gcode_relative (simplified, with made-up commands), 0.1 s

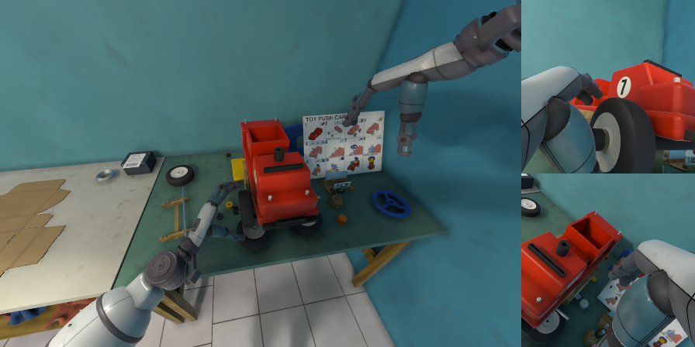R 527 -317 1224, -1 0 -100, 97 26 -1, 119, tips 21 -14 152, 30 130 154, 6 130 155. L 578 4 928, 37 -85 -36, -71 -1 -71, 119, tips 21 28 143, 29 -144 144, 6 -145 145. Base. Head -9 41. Camera 215 -13 1411, 74 -11 -66, -15 -99 0

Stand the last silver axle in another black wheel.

T2 G91 G1 X-0.1 Y9.2 Z0.0
